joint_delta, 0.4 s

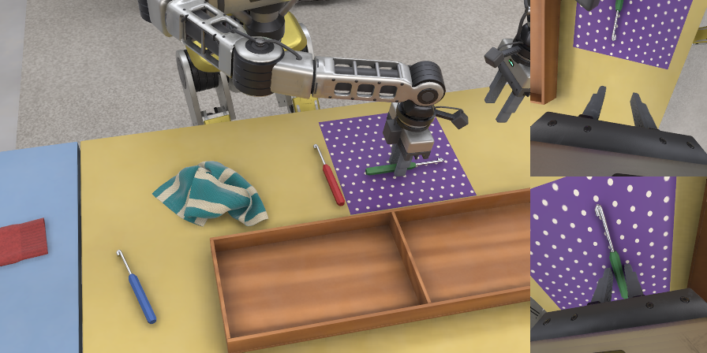R joints 93 -16 -96 53 -85 90 -12, 449 127 17, -2 -7 -100, 99 -17 -1, 22. L joints 123 61 -120 92 -65 87 -73, 448 327 106, -3 -17 -98, -99 17 0, 44. Torso joints 278. Base. Camera 1155 -414 973, -61 23 -76, 35 94 0

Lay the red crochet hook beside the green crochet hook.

R540510527508522533510500
